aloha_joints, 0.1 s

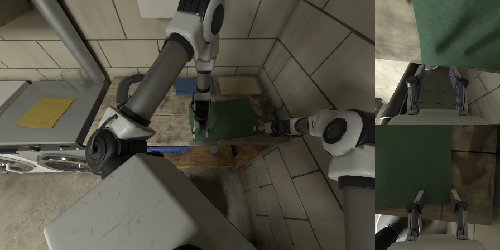R joints 106 -21 70 70 -22 -94, 687 20 905, 31 40 -87, 79 -61 0, 56. L joints 121 8 122 34 -10 12, 404 241 905, -15 -19 -97, 79 -62 0, 56. Torso joints 751. Camera 107 50 1550, 39 38 -84, 70 -72 0
[2.119, 0.137, 2.133, 0.587, -0.177, 0.206, 0.58, 1.858, -0.363, 1.227, 1.220, -0.386, -1.643, 0.58, 0.751]

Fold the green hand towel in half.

[2.100, 0.126, 2.122, 0.653, -0.176, 0.147, 0.58, 1.847, -0.360, 1.232, 1.249, -0.379, -1.678, 0.58, 0.751]
